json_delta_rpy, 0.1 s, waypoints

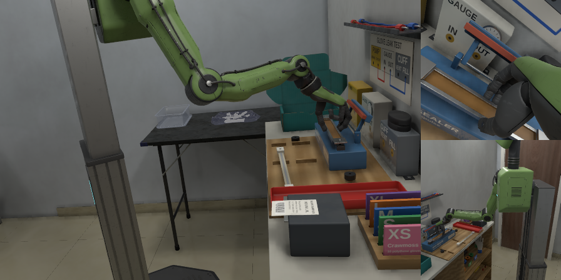R 554 -335 952, 1 1 -100, 86 -51 0, 29, tips 15 24 124, 24 68 125, 6 69 125, -10 40 60. Base. Camera -188 -1217 1317, 34 89 -31, 91 -39 -12

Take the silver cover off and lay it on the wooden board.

{"arm": {"position": {"x": -0.1, "y": -0.7, "z": 4.9}, "rotation": {"roll": -0.5, "pitch": 0.3, "yaw": -0.3}, "grip": 0.16, "thumb": {"thumb_x": 1.0, "thumb_y": 11.8, "thumb_z": -2.9}, "index": {"index_x": -1.0, "index_y": -7.7, "index_z": -1.8}, "middle": {"middle_x": -0.2, "middle_y": -6.6, "middle_z": -2.0}, "ring": {"ring_x": 0.0, "ring_y": 0.0, "ring_z": -1.6}}, "base": {"forward": 0.1, "left": 0.0, "turn_left": 0.0}}
